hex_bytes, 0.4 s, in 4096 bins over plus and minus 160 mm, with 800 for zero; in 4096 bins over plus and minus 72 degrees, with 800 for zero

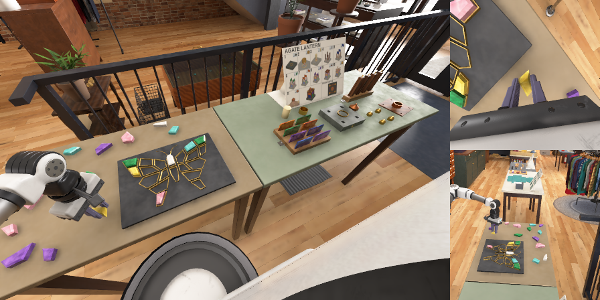R -376 508 194, 0 100 -1, -13 -1 -99, 23. Base. Camera 574, 0 76 65, 100 0 0

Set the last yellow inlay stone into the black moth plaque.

B9938B7FE8078044CDE4C800800800
